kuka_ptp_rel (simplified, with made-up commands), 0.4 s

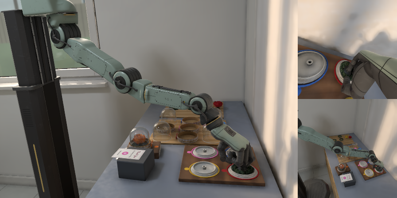R joints 21 55 30 -4 -48 6, 841 -288 31, 0 0 -100, 90 -44 0, 9, tips 22 36 128, 23 76 131, 8 52 88, -13 48 78. Torso joints 640. Base. Camera 750 -1186 550, -22 94 -27, 97 21 -8

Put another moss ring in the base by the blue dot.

PTP_REL {A1 -0.38, A2 -2.92, A3 13.17, A4 0.19, A5 -10.26, A6 -0.32}
GRIP(9.2)
SET_ring({ring_x 0.0, ring_y -0.2, ring_z 1.0})
